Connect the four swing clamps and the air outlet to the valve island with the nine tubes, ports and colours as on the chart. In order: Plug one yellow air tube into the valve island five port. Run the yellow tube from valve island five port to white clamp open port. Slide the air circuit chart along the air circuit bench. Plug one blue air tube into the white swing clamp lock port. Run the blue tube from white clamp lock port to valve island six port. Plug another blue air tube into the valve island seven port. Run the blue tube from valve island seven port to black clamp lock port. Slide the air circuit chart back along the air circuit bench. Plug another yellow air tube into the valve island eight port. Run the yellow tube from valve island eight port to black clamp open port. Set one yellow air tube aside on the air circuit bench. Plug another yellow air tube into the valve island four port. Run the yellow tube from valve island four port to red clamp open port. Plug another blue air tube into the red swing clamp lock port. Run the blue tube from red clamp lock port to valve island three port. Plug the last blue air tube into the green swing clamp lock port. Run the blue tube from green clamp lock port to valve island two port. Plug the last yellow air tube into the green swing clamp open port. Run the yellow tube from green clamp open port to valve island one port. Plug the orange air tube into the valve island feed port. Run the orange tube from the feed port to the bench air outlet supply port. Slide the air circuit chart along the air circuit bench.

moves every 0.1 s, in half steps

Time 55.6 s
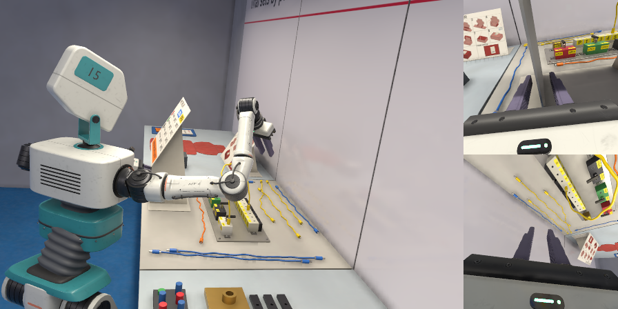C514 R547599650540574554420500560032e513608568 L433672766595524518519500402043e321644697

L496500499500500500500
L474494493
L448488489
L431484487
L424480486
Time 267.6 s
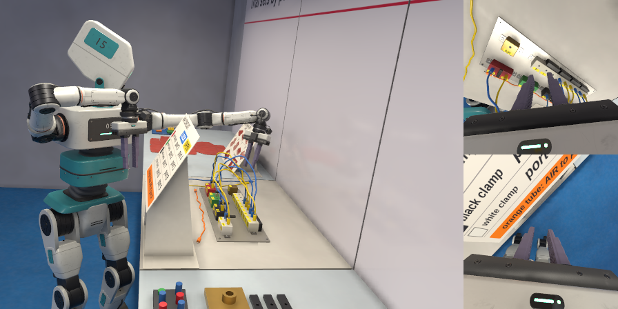C514 R416622629509599490432499426032e353557586 L537641736483595474584500445032e476594766

hold
hold
hold
R500500500
R498500500
hold
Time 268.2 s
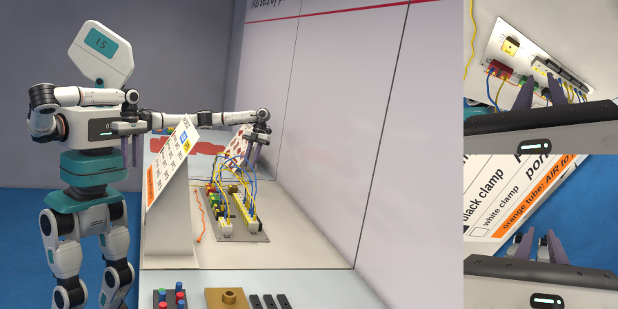C514 R416622629509599491432500426032e353557586 L537641736483595474584500445032e477594766

hold
hold
B495500500
B484500500
B469500500
R495498506 B456500500
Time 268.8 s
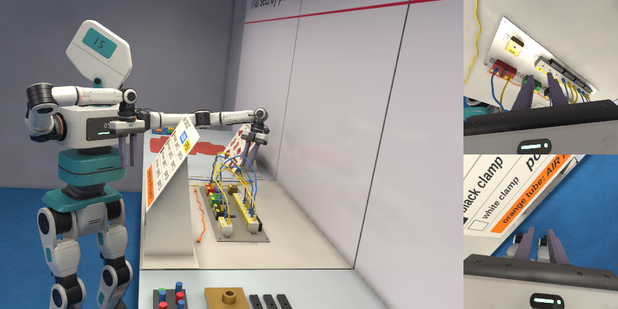C514 R413622632509599492432500427032e348557590 L534641738482595475583501445032e472594770

B448500500
B447500500
B452500499
B463500499
B478500500
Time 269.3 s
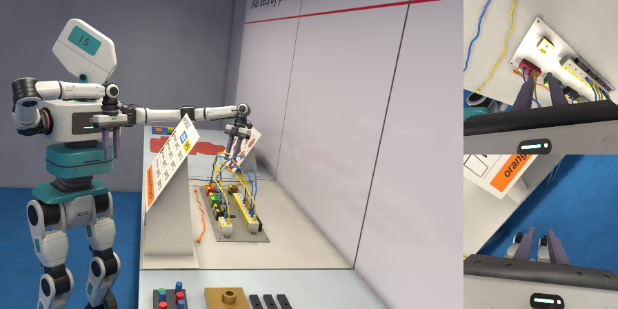C514 R391622651509599491432500427032e328557607 L512641757483595474583500445032e452594787

L502504496500500500500 B493500502
L504504496 B501500510
B502500522
L500500504 B501500535
B500500547
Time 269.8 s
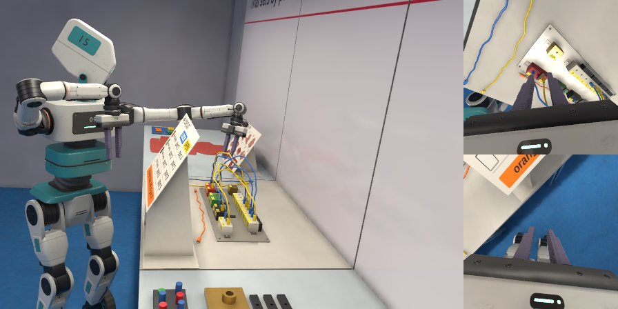C514 R394622656510599492437500423032e334557609 L509641769484595473587500450032e446594796

L499500504 B499500557
R502500500500498500500 B499500564
B500500570
L499500502 B500500574
B500500576
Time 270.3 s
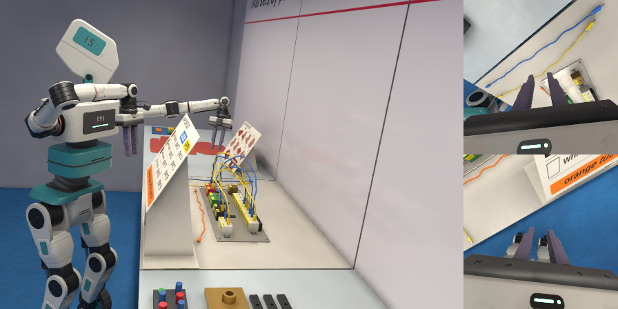C514 R409622674511599495458500409032e362557613 L491641812492595470596500473032e424594823

R499500502 B500500575
B500500571
B500500565
B500500558
B500500549
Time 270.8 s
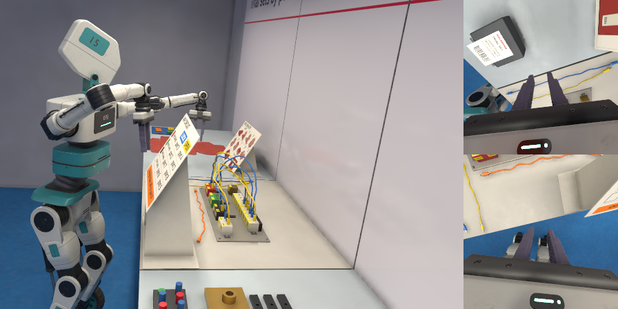C514 R418622696512599498483500401032e389557625 L463641851500595469600500499032e395594844

L500500497 B500500537
R500500497 B500500525
L503500497 B500500512
L503500497 B505500503
B518500499
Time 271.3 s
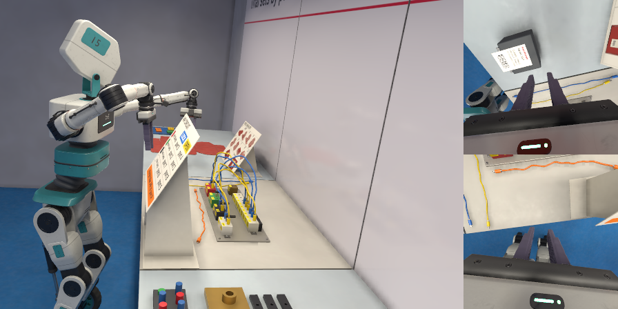C514 R420622703513599499492500400032e397557630 L452641861502595469600500507032e386594849

R504502498500502500500 B535500500
B547500501
B553500501
R500500500 B553500500
B546500500
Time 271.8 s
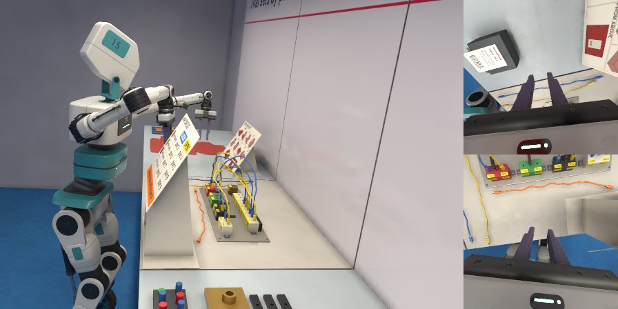C514 R445622701513599498491500400032e421557629 L477641859502595469600500507032e410594847

B533500500
B517500501
hold
hold
hold
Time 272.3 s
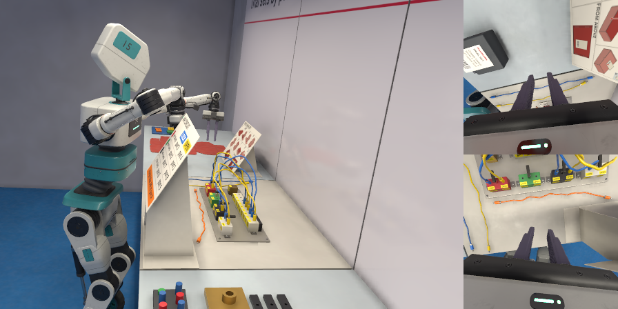C514 R454622701513599499491500400032e431557628 L485641859502595469600500507032e419594846

hold
hold
hold
hold
E490502
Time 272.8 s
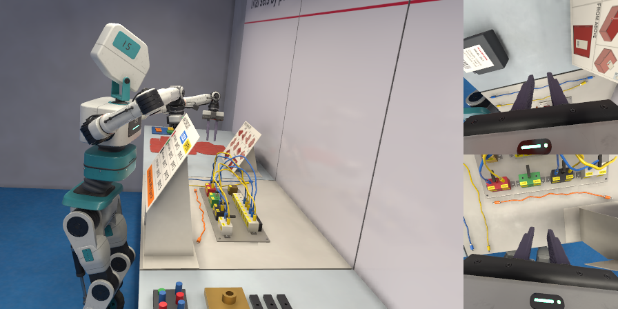C514 R454622701513599498491500400032e431557628 L485641859502595469600500507032e419594846

E466507
E433514
E401521
E379526
E373527
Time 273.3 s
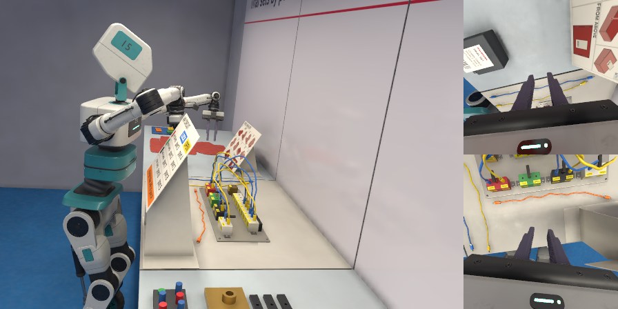C514 R454622701513599499491500400032e431557628 L486641859502595469600500507032e419594846

E384524
E411519
E447511
hold
hold
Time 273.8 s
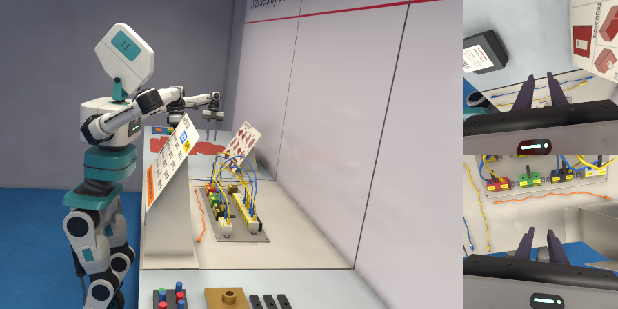C514 R454622701513599499491500400032e431557628 L486641859502595469600500507032e419594846

hold
hold
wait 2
R487474489500496504500 L479510479496510500500
R472448476500492508500 L457522457494520500500
R460430462501492512500 L440524444490528501500
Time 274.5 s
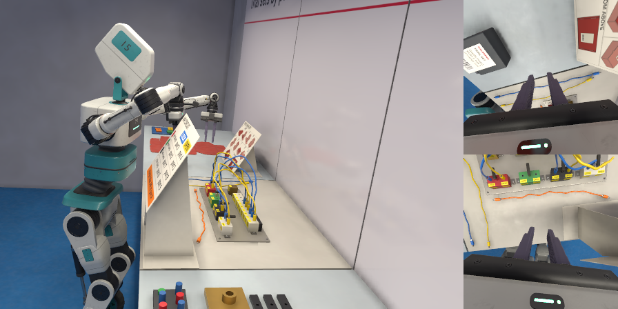C514 R451617698510599499494500400032e429556626 L481643854500594467600500500032e413596850

R451426451501494516500 L436522438486532501500
R448428443501496518500 L438518438484534501500
R444436437499496520500 L440514444484534503500
R436446434499492516500 L443512447484534505500
R432454432498488508500e443490449 L443514447484534505500
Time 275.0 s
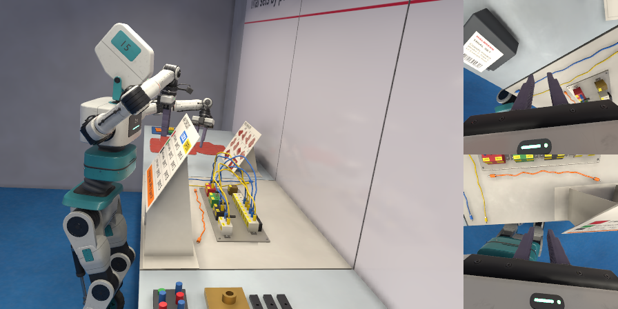C514 R436598683496600501500501400032e419555614 L465648839486590458595500469032e401598854

R428468430498482500500e428490444 L441516448484534507500
R424484433498476496500e432506442 L441518450486534507500
R430504436500478498500 L443520449488534507500
R438520442500482500500 L443524447490534507500
R449530453498486504500 L443528447490536507500
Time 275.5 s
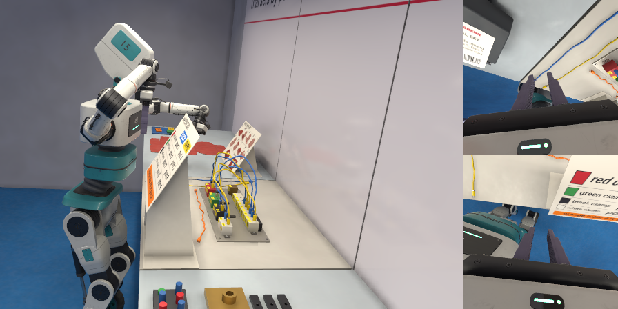C514 R419595667498600500516501401032e402559599 L451653826469584455582500443032e396599855

R462532464496490506500 L443530449491536509500
R481520481498494504500 L445534449493534508500
R494508494 L445538447494534506500
L443540447494536506500
R500500500 L443540447494536506500
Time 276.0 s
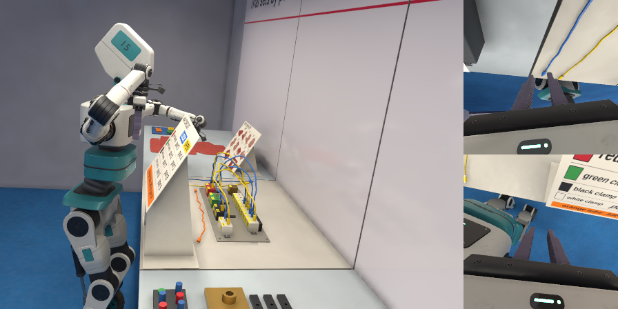C514 R412600661496600499523500403032e399563594 L433663811448578465556500417032e397600855

L445540447496534506500
L445538449496534506500
L445534451497534508500
L447530455497534510500
L458524463497528508500
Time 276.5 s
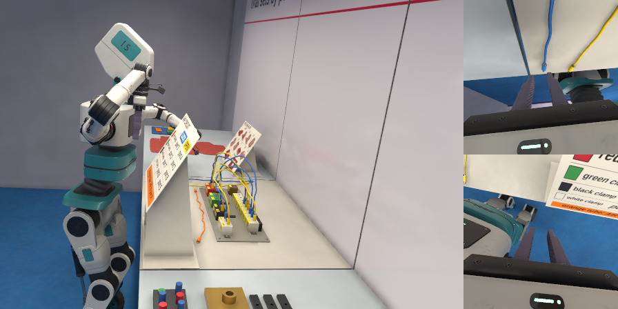C514 R412600661495600499523500403032e399563595 L418673797433573483525501403032e404606853

L468516472498520506500e527508490
L483508485498510502500e516504493
Le504502498
L498502500500500500500
hold
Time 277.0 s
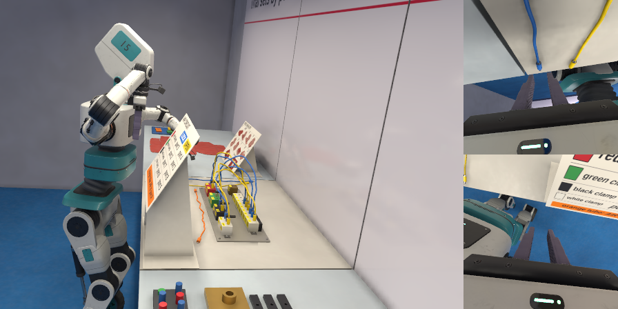C514 R412600661495600499523500403032e399563595 L413676793430571489516500401032e408607851

L500502500
L500518502500502500500
L498536502
L498540500500502500500
L500534500500502500500
